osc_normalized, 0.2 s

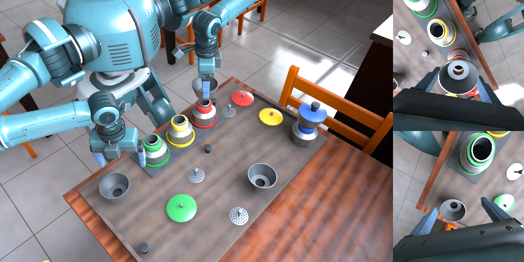R 315 -231 129, 0 1 -100, 70 71 0, 102. L 295 119 182, 0 0 -100, -71 70 0, 83. Base. Camera 785 -415 793, -46 46 -76, 71 70 0

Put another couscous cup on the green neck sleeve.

[0.035, -0.186, -0.066, 0.000, 0.000, 0.000, -0.86, -0.014, 0.004, -0.038, 0.000, 0.000, 0.000, -0.34, 0.000, 0.000, 0.000]
